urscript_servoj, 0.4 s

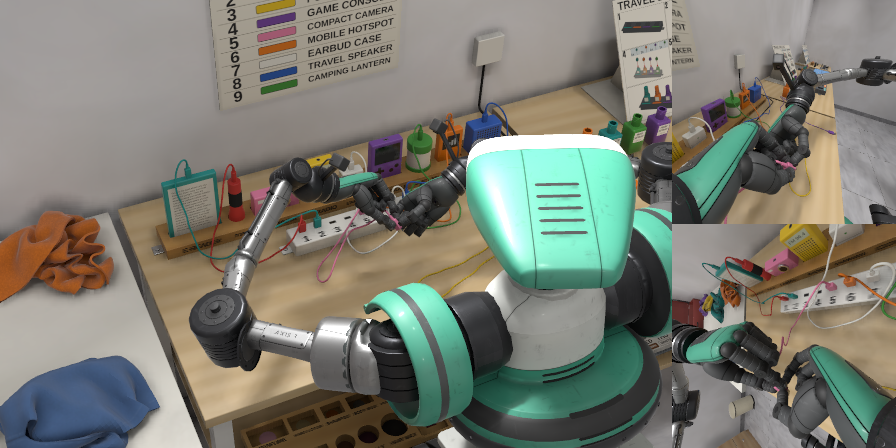R joints 90 48 -90 100 137 -48 59, 459 22 153, -56 82 -7, 59 34 -73, 2, tips 18 34 106, 19 57 108, 7 45 63, -10 42 56, -22 41 51. L joints 79 46 -67 94 124 -63 -1, 471 24 168, -56 -46 -69, -60 80 -4, 0, tips 15 -36 125, 16 -57 126, 6 -44 75, -10 -40 66, -22 -39 60. Torso joints 201. Base. Camera -657 651 1324, 67 -31 -67, -41 -91 1
servoj([1.5685, 0.8394, -1.5729, 1.7381, 2.3882, -0.8313, 1.0215]) # right
rq_move(250) # right
set_thumb([0.018, 0.034, 0.106]) # right
set_index([0.019, 0.057, 0.108]) # right
set_middle([0.007, 0.045, 0.063]) # right
set_ring([-0.010, 0.042, 0.056]) # right
set_little([-0.022, 0.041, 0.051]) # right
servoj([1.3851, 0.7985, -1.1691, 1.6475, 2.1629, -1.1040, -0.0201]) # left
rq_move(255) # left
set_thumb([0.015, -0.036, 0.125]) # left
set_index([0.016, -0.057, 0.126]) # left
set_middle([0.006, -0.044, 0.075]) # left
set_ring([-0.010, -0.040, 0.066]) # left
set_little([-0.022, -0.039, 0.060]) # left
set_torso([0.201])
set_base([0.000, 0.000, 0.0000])

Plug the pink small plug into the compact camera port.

servoj([1.5686, 0.8392, -1.5720, 1.7356, 2.3893, -0.8332, 1.0199]) # right
rq_move(255) # right
set_thumb([0.019, 0.044, 0.101]) # right
set_index([0.020, 0.048, 0.103]) # right
set_middle([0.007, 0.045, 0.062]) # right
set_ring([-0.010, 0.043, 0.056]) # right
set_little([-0.021, 0.041, 0.051]) # right
servoj([1.3842, 0.7988, -1.1695, 1.6484, 2.1630, -1.1044, -0.0208]) # left
set_thumb([0.016, -0.047, 0.121]) # left
set_index([0.018, -0.044, 0.122]) # left
set_middle([0.006, -0.044, 0.072]) # left
set_ring([-0.010, -0.040, 0.063]) # left
set_little([-0.021, -0.040, 0.058]) # left
set_base([0.000, 0.000, 0.0001])
